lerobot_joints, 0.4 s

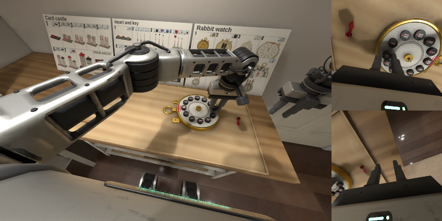R joints 66 68 -65 96 -99 94 38, 439 -380 90, 0 0 -100, -20 -98 0, 35. L joints 83 -18 -93 50 -95 85 -107, 450 -148 61, 0 0 -100, -9 100 0, 24. Torso joints 355. Base. Head 10 53. Camera 113 13 440, 59 10 -80, 17 -98 0
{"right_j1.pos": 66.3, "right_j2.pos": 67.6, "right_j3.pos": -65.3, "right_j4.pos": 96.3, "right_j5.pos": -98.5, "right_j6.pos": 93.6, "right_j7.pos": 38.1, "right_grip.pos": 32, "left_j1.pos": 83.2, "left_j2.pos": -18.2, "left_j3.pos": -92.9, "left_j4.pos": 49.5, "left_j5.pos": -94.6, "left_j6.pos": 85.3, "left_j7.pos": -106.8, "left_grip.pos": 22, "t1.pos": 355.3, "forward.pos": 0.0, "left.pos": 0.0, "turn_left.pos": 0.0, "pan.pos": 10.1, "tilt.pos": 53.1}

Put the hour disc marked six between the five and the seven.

{"right_j1.pos": 66.3, "right_j2.pos": 67.6, "right_j3.pos": -65.3, "right_j4.pos": 96.3, "right_j5.pos": -98.5, "right_j6.pos": 93.6, "right_j7.pos": 38.1, "right_grip.pos": 32, "left_j1.pos": 82.6, "left_j2.pos": -18.4, "left_j3.pos": -93.1, "left_j4.pos": 48.8, "left_j5.pos": -94.7, "left_j6.pos": 84.9, "left_j7.pos": -106.9, "left_grip.pos": 0, "t1.pos": 355.2, "forward.pos": -0.1, "left.pos": 0.0, "turn_left.pos": 0.0, "pan.pos": 10.0, "tilt.pos": 53.1}
